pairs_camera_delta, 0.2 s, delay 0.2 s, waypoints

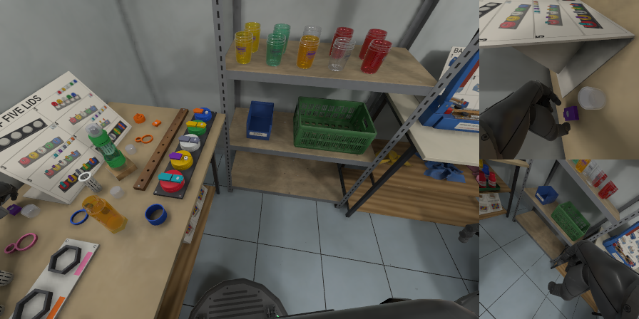R 503 196 417, 0 64 77, -11 -76 64, 24, tips 15 19 124, 15 74 126, 6 43 74, -10 40 66, -22 39 60. L -767 150 648, -42 59 69, 2 77 -64, 25, tips 15 -19 125, 15 -74 126, 7 -43 74, -10 -40 66, -21 -39 60. Base. Camera 1429, 0 -65 -76

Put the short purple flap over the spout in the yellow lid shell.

R: position x=+1 y=+0 z=+0 rotation rx=+0.2 ry=+0.4 rz=+0.2 grip=+1 thumb thumb_x=+0 thumb_y=+1 thumb_z=+0 index index_x=+1 index_y=+0 index_z=+0 middle middle_x=+1 middle_y=+0 middle_z=+0 ring ring_x=+0 ring_y=+0 ring_z=+1 little little_x=+0 little_y=+0 little_z=+0 | L: position x=+2 y=+11 z=+12 rotation rx=+0.0 ry=-0.1 rz=+0.5 grip=-1 thumb thumb_x=+0 thumb_y=+0 thumb_z=+0 index index_x=+0 index_y=+0 index_z=+0 middle middle_x=+0 middle_y=+0 middle_z=+0 ring ring_x=+0 ring_y=+0 ring_z=+0 little little_x=+0 little_y=+0 little_z=+0 | base forward=+0 left=+0 turn_left=+0.0
